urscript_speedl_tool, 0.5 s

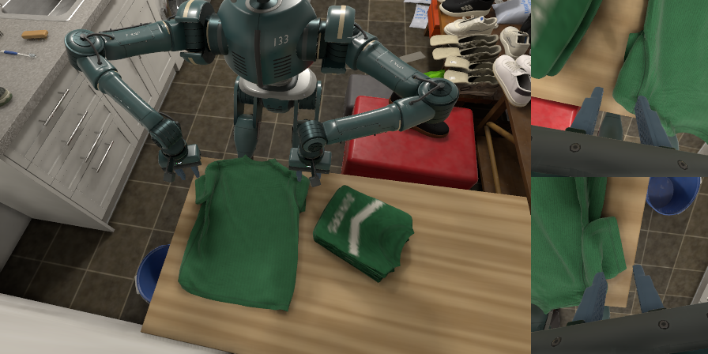R -303 824 478, 0 100 -1, -99 0 -16, 34. L 65 823 449, 0 100 0, -99 0 17, 41. Base. Camera 1738, -7 87 48, 100 8 0

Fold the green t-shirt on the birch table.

speedl(in_tool([0.000, 0.000, 0.032, 0.00, 0.00, 0.03]), a=5) # right
rq_move(177) # right
speedl(in_tool([-0.003, 0.001, 0.034, 0.00, 0.00, 0.00]), a=5) # left
rq_move(160) # left
set_base([0.000, 0.000, 0.000])
